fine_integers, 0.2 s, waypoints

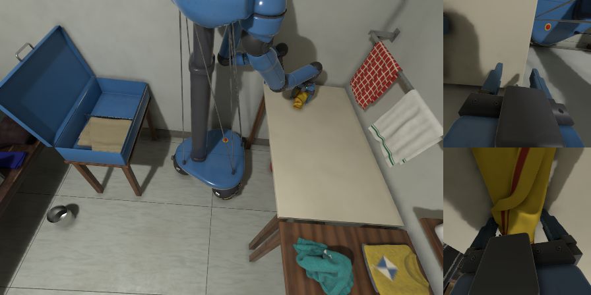R 506 134 295, -1 0 -100, 95 -32 -1, 94. L 311 217 334, 0 0 -100, -100 9 0, 60. Base. Camera -56 -966 1215, 6 58 -81, 99 3 10
50597,13361,29532,-25457,-18333,60,9400,31106,21719,33433,-21151,23196,22,5979,0,0,0

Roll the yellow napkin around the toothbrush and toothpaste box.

50910,13272,29580,-25456,-18333,59,7519,31121,21740,33446,-21151,23196,21,5979,61,-22,-2
